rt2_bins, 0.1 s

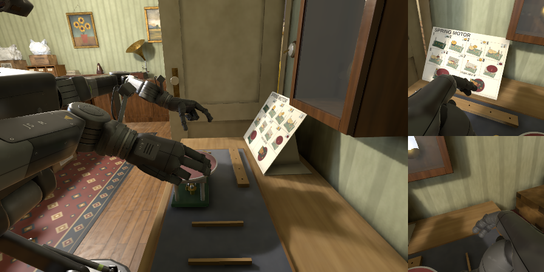R 520 -70 212, 45 56 -69, 83 -55 9, 66, tips 15 6 125, 23 87 125, 7 87 125, -10 40 66, -21 39 60. L 521 267 211, 48 -52 -71, -81 -57 -14, 96, tips 15 9 124, 23 -103 125, 6 -102 125, -10 -40 66, -21 -39 60. Base. Camera 564 -472 431, -3 94 -35, 100 2 -3

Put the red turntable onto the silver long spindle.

0 130 126 128 125 116 135 80 128 128 128 128 128 128 128 128 128 128 128 128 128 128 128 130 132 129 129 117 119 0 128 128 128 128 128 128 128 128 128 128 128 128 128 128 128 128 128 128
